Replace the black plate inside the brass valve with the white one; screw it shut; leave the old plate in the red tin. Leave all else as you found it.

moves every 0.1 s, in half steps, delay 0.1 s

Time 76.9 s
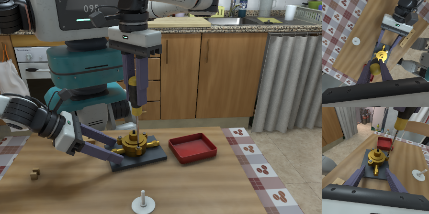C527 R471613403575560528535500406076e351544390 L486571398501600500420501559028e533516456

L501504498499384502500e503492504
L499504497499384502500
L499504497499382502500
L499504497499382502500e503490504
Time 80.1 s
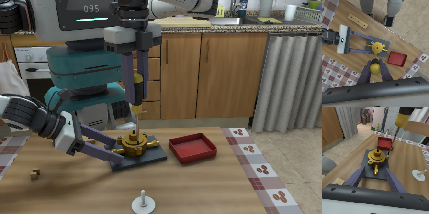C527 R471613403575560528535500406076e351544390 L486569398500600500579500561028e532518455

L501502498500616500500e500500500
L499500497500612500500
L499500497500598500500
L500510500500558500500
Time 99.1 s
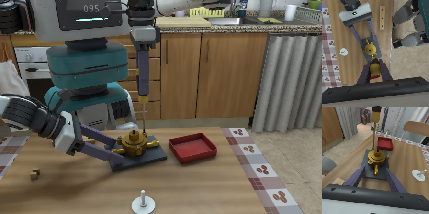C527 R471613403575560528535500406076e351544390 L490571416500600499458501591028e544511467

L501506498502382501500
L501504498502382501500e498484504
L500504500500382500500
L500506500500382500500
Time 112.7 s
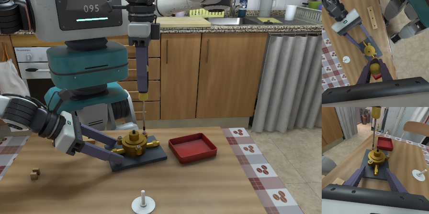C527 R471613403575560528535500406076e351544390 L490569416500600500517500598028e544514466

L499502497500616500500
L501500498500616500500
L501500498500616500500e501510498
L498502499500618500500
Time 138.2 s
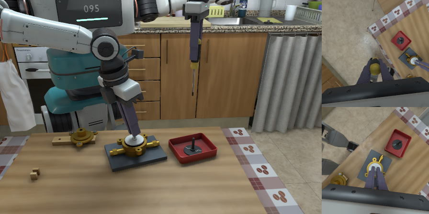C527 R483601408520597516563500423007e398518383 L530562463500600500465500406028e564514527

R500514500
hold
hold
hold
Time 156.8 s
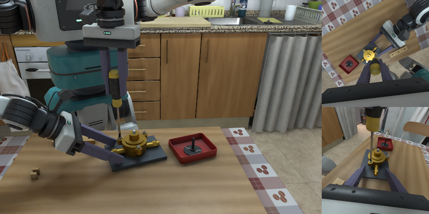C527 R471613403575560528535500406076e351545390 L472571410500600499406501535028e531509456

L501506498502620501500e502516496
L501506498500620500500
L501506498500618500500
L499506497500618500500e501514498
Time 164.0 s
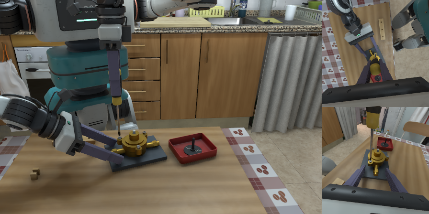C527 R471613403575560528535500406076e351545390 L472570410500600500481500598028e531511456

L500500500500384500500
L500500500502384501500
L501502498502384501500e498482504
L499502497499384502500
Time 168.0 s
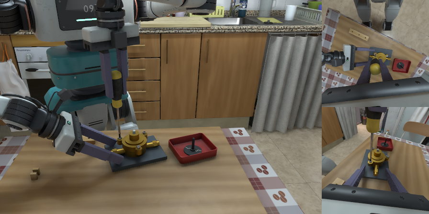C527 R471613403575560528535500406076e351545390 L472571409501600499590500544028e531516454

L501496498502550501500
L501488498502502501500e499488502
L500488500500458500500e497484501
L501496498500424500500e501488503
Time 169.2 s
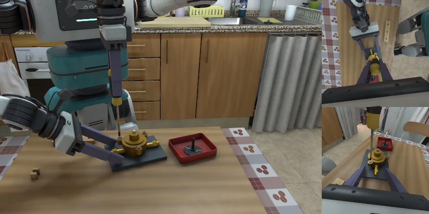C527 R471613403575560528535500406076e351545390 L472570410500600500450501586028e531509456

L500502500500384500500e498484504
L498500499501384503500
L500500500501384503500e499478506
L501500498500382500500
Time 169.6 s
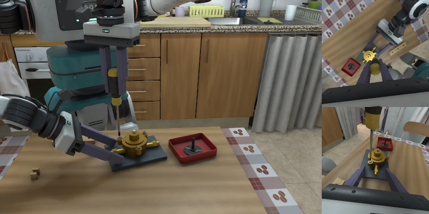C527 R471613403575560528535500406076e351545390 L472570410500600500403500526028e531507457

L501500498500382500500
L499502497500384500500e495478506
L501502498499384502500
L499500497499384502500
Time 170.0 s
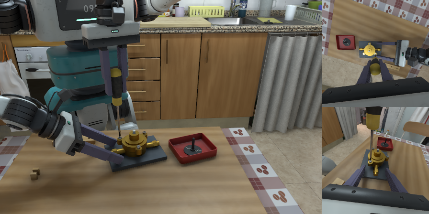C527 R471613403575560528535500406076e351545390 L472570410500600499427500432028e530500458

L498500499501382503500e492474507
L499500497502384501500
L501500498500396500500
L501502498500414500500
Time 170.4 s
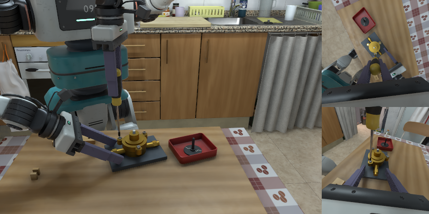C527 R471613403575560528535500406076e351545390 L472570410500600500495500400028e528496459

L501508498500450500500
L501514498500484500500
L500512500
hold
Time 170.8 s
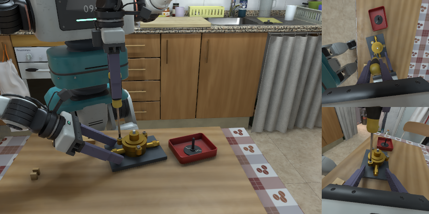C527 R471613403575560528535500406076e351545390 L472571410500600499526499404028e527495460

hold
L501506498502500501500
hold
L501506498500508500500
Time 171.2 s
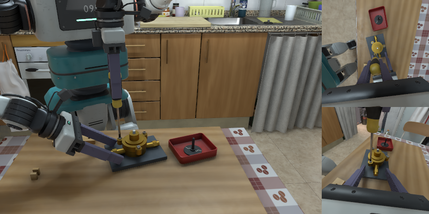C527 R471613403575560528535500406076e351545390 L472571410500600499527499404028e527495460

L500506500500542500500e503506499
L500506500500580500500
L500506500500604500500
L501506498502614501500e510526494
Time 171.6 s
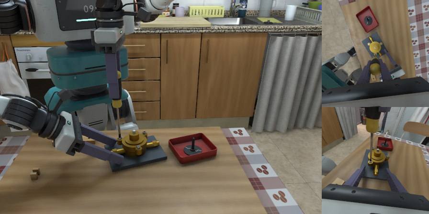C527 R471613403575560528535500406076e351545390 L472571410501600499486499401028e528496459

L501506498502618501500
L501506498500618500500
L503506499500620500500e509524496
L503506499502620501500
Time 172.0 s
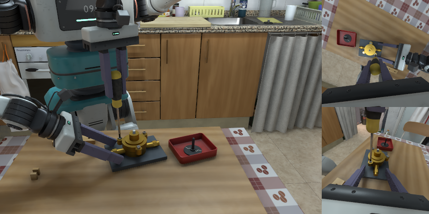C527 R471613403575560528535500406076e351545390 L472571410500600499409500458028e530503458

L501506498500618500500
L501506498500618500500e504520496
L501506498500620500500
L501506498500620500500
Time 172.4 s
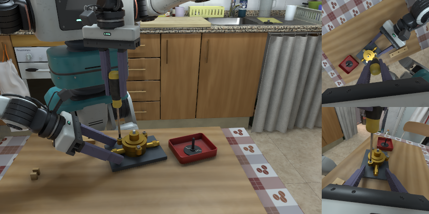C527 R471613403575560528535500406076e351544390 L472571410501600499411501545028e531507457

L501506498500620500500e504518497
L501506498502620501500
L501506498502620501500
L499506497500618500500e502516496
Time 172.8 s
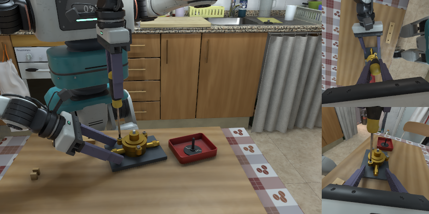C527 R471613403575560528535500406076e351545390 L472572410500600499480501598028e531511456

L499506497500618500500
L499506497502620501500
L499506497502620501500e503516499
L501506498500618500500
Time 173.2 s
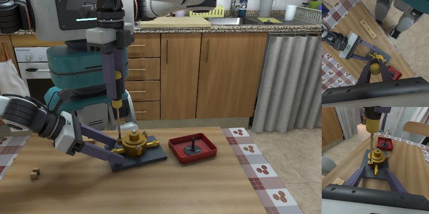C527 R471613403575560528535500406076e351545390 L472572409501600500564500577028e531514455

L500506500500610500500
L501504498502594501500
L501496498502550501500
L501488498501502503500e501490503
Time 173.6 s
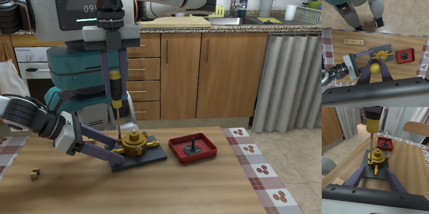C527 R471613403575560528535500406076e351545390 L472571409500600499597500524028e531516454

L500488500499458502500e499486502
L503496499500424500500e499486502
L503500499502404501500
L501500498502390501500
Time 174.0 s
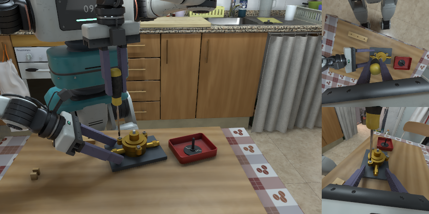C527 R471613403575560528535500406076e351545390 L472570410500600499580500561028e531514455

L501500498500384500500e500482504
L500500500500384500500
L502500501500384500500
L500502500500384500500
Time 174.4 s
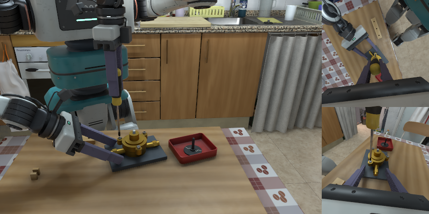C527 R471613403575560528535500406076e351545390 L472570410500600499504501600028e531511456

L500502500502382501500e498484504
L500502500502382501500
L501500498500384500500e497478505
L500500500500384500500
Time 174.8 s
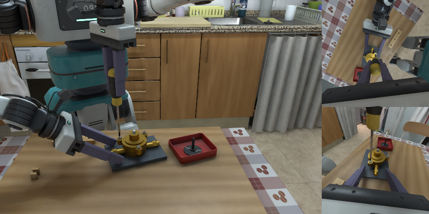C527 R471613403575560528535500406076e351545390 L472570410500600500417500556028e531506457

L498500499499382502500
L498502499499382502500e497480505
L501500498502384501500
L501500498502384501500e493476505
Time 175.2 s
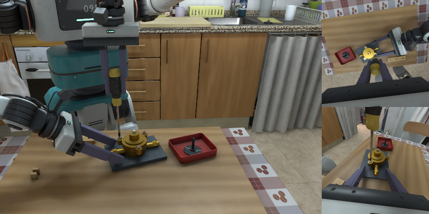C527 R471613403575560528535500406076e351544390 L472570410500600500405500470028e530502458

L499500497499384502500
L499500497500384500500
L501500498500382500500e490474506
L501502498500384500500
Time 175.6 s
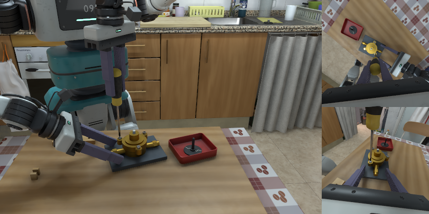C527 R471613403575560528535500406076e351545390 L472570410500600500454500411028e529498459

L501500498499396502500
L499502497499414502500e492478507
L501508498500450500500
L501514498500492500500
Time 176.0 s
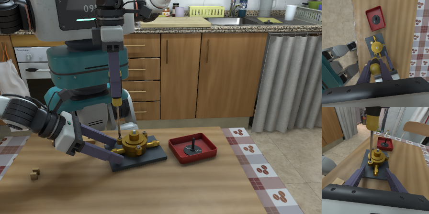C527 R471613403575560528535500406076e351545390 L472571410500600499525499403028e527492460

L500512500500546500500
L500506500500592500500
L500506500500614500500e511528492
L501506498502618501500
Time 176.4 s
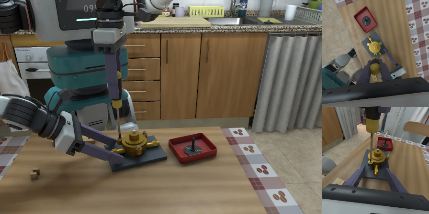C527 R471613403575560528535500406076e351544390 L472572410500600499469499405028e528497459

L501506498502618501500
L501506498500618500500e509524496
L503506499500620500500
L503506499500620500500
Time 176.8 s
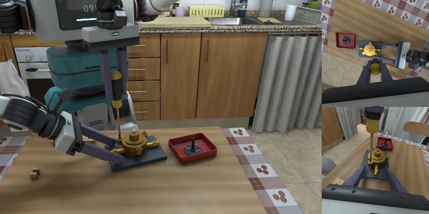C527 R471613403575560528535500406076e351545390 L472572410500600499407500464028e530502458

L501506498500620500500e506522496
L501506498500622500500
L501506498500624500500
L501506498500618500500e504522496
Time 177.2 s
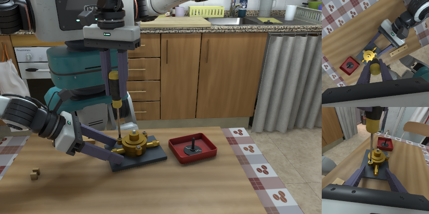C527 R471613403575560528535500406076e351545390 L472572410500600499413500550028e531507457

L501506498500590500500
R501502498500500500500 L501500498500460500500
hold
hold
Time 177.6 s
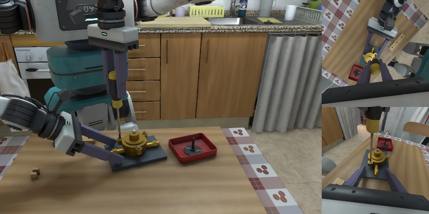C527 R471613403576559528535500406076e351545390 L472572410500600500416500554028e531508457

hold
L500500500500494500500
R497506501499500502500 L501502498500496500500
R493516501497498505500 L501502498500504500500
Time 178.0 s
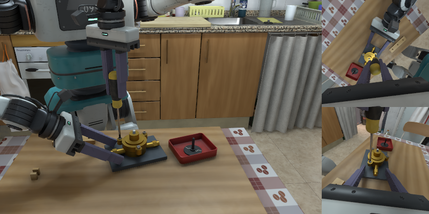C527 R471613403575560528535500406076e351545390 L472572410500600500416500554028e531508456

R493520501 L501498498500508500500
R493522501 L501488498
L501482494500482500500
L498488486500446500500e489482499
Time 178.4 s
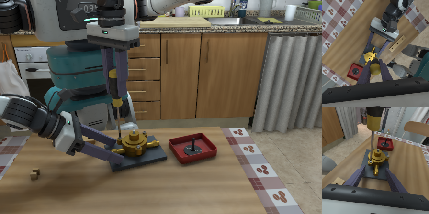C527 R471613403575560528535500406076e351545390 L472569409500600500414500551028e531507457

R494522499497500505500 L502494474500416500500e486482497
L511494461500400500500e482482496
L522494455499394502500
L537496458499392502500
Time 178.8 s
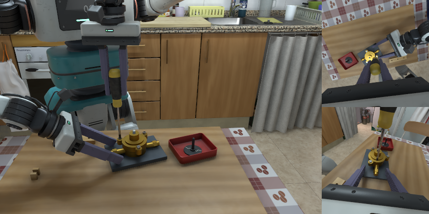C527 R471613403575560528535500406076e351544390 L474568403500600500400500492028e528504456

R496522500 L545500469500390500500
L548504484500390500500e512486513
L543504495500390500500e516484517
L531502500500390500500e513484515
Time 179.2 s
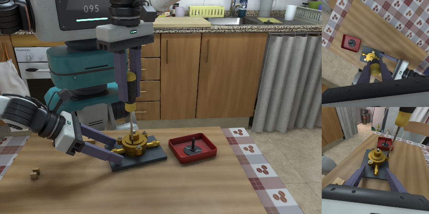C527 R471613403575560528535500406076e351544390 L484568398500600500449500414028e530501458

L517502502500396500500e505484512
L506502501500404500500e497484505
L501502498500430500500
L499500497500468500500
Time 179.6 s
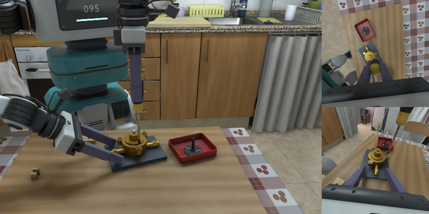C527 R471613403575560528535500406076e351544390 L487569398500600500516500401028e530498460

hold
hold
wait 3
L502502496
hold
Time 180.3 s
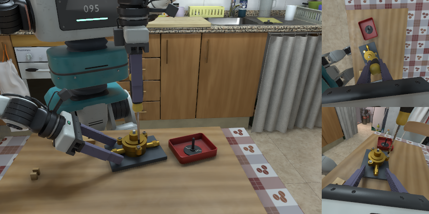C527 R471613403575560528535500406076e351544390 L487568398500600500519500402028e530498460

hold
hold
L501506498
L501510498
L501514498
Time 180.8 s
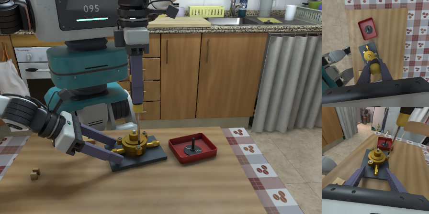C527 R471613403575560528535500406076e351544390 L487570398500600500519500402028e530499459

L501514498500506500500
L501512498500544500500
L501512498500588500500e506516496
L501512498500610500500e508518497
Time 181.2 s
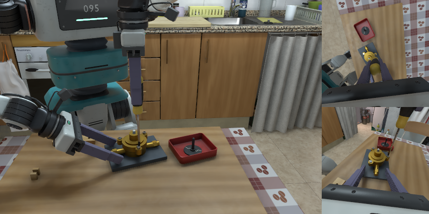C527 R471613403575560528535500406076e351544390 L487570398500600500496500400028e530500459

L503510499500616500500e508520497
L503510499501618498500e507520499
L503510499501618498500e507520499
L504510497500618500500e506520496
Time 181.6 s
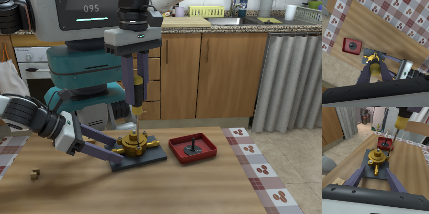C527 R471613403575560528535500406076e351545390 L486571398500600500414500449028e532504458

L505510498500618500500e506520496
L504510497500618500500e505518498
L504510497501618498500e504518497
L503510499499618497500e504518497
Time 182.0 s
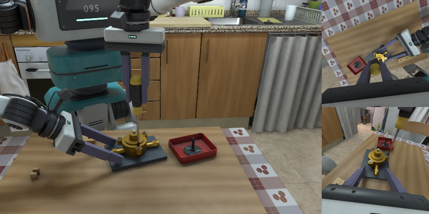C527 R471613403575560528535500406076e351544390 L487571398499600500403499525028e533507458

L504510497500618500500e504516497
L504510497500618500500e504516497
L504510497500618500500e502514496
L501510498501618498500e501514498
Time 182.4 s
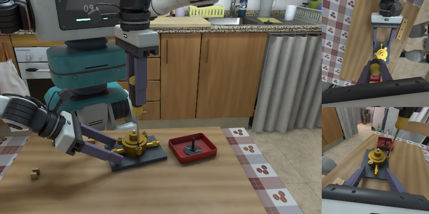C527 R471613403575560528535500406076e351544390 L487571398499600500459500591028e533510457

L501510498501618498500e501514498
L501510498500618500500e503514499
L504510497500618500500e503512499
L501510498500614500500
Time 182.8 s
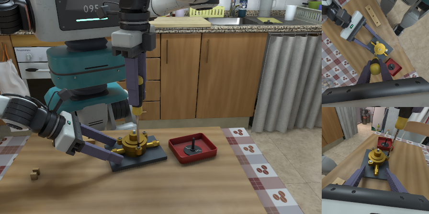C527 R471613403575560528535500406076e351545390 L487571398500600499555501583028e533512457

L501508498501602498500
L501500498501556498500
L503492499500500500500
L503490499500444500500
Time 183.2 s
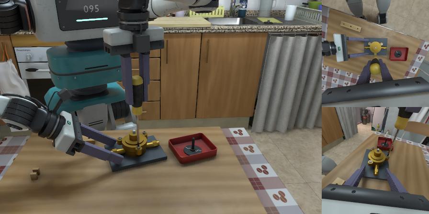C527 R471613403575560528535500406076e351545390 L487570398500600500586500552028e533514456

L503494499500404500500e499486502
L501500498502388501500
L501502498502384501500e500488504
L500502500500384500500
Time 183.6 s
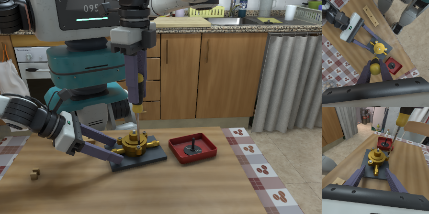C527 R471613403575560528535500406076e351544390 L487569398500600500530500595028e533512457

L500500500500384500500
L501502498500382500500e500486504
L501502498500382500500
L500500500502384501500
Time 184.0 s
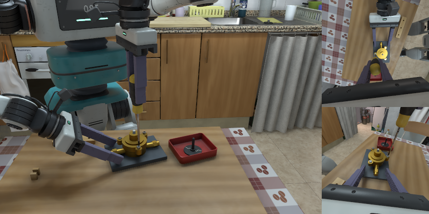C527 R471613403575560528535500406076e351544390 L487569398500600500435501576028e533508457

L500502500501384503500e498486504
L501502498499382502500
L500500500500382500500
L498500499502384501500e495482502
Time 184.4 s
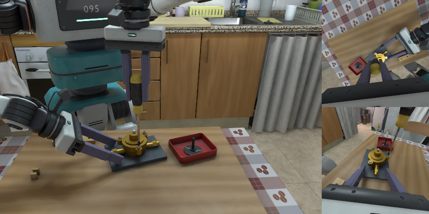C527 R471613403575560528535500406076e351545390 L487570398500600499400500508028e533506458

L499504497502392501500
L501508498500434500500
L500514500500478500500
L501512498
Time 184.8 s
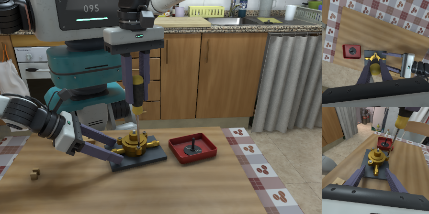C527 R471613403575560528535500406076e351544390 L486571398500600500415499447028e532504458

hold
hold
L503508499500528500500
L503508499500562500500
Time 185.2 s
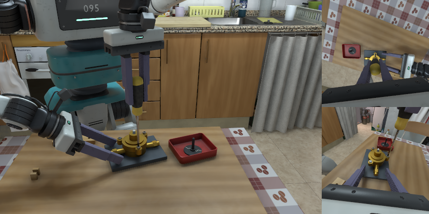C527 R471613403575560528535500406076e351544390 L487571398499600500414499449028e532504458

L503508499500590500500e503510499
L503508499501608498500e503510499
L503508499499616497500e504516497
L503508499500620500500e504516497
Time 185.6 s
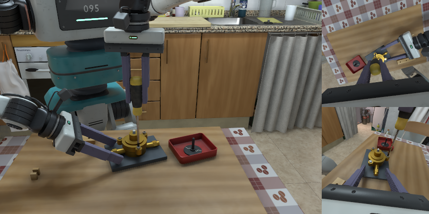C527 R471613403575560528535500406076e351544390 L487571398500600500402500517028e533506458

L504508497500620500500
L504508497501620498500
L501508498499620497500e500514496
L503508499501618498500e501510498
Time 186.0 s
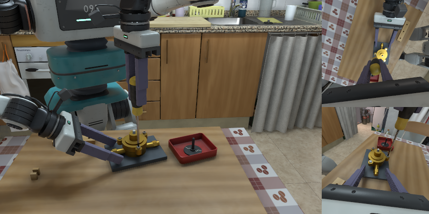C527 R471613403575560528535500406076e351544390 L487571398499600500453500588028e533510457

L504508497500618500500e503512499
L504508497500620500500e500514496
L501508498501620498500e498514495
L501508498499616497500e498512495
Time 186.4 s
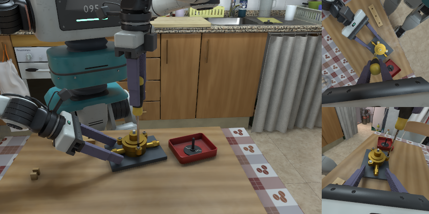C527 R471613403575560528535500406076e351545390 L487571398499600500539501592028e533512457

L501508498501598498500e499510497
L503506499500572500500e501510498
L503498499
L503490499501496498500
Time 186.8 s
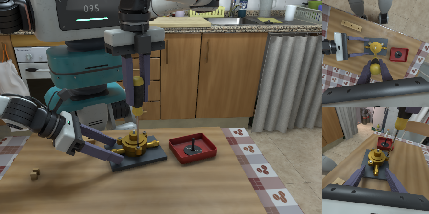C527 R471613403575560528535500406076e351544390 L487571398499600499586501551028e533514457

L501490498501458498500
L499494497501426498500e496488500
L501498498502402501500
L502500501500390500500e502488505
